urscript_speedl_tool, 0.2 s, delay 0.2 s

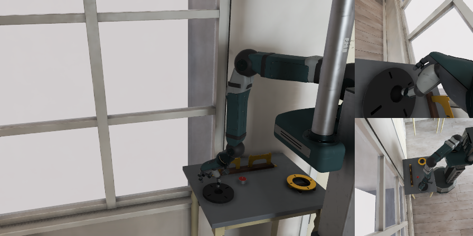R 136 815 1225, 7 99 12, -87 0 49, 43, tips 15 7 124, 15 86 126, 6 43 74. Camera 863, 0 38 93, 100 1 0

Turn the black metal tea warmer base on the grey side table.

speedl(in_tool([-0.021, -0.003, 0.001, 0.04, 0.36, 0.56]), a=5)
rq_move(141)
set_thumb([0.000, 0.000, 0.000])
set_index([0.000, 0.000, 0.000])
set_middle([0.000, 0.000, 0.000])
